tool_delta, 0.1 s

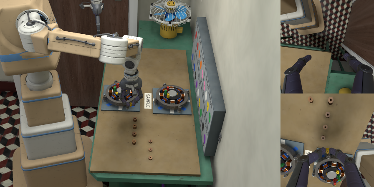R -8 1121 1200, 0 100 0, -99 0 -15, 6, tips 0 -11 146, 0 11 146. L -195 1063 1733, 0 100 0, -15 0 99, 89, tips 0 53 146, 0 -52 147. Base. Camera 2049, 2 66 75, 100 -3 0

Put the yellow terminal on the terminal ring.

R467514497500500482494t500508496i500487494 L500500500500500500499t500501500i500500500 B500500500
